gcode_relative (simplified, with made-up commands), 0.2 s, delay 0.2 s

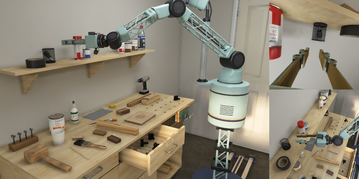R -668 1038 1541, -13 99 -4, -99 -13 1, 42. Base. Camera -1982 -17 1646, 89 38 -26, 39 -92 -1

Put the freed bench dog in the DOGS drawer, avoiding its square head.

G91 G1 X22.2 Y-37.9 Z-20.2 A-3.7 B0.5 C-1.4 S41.9
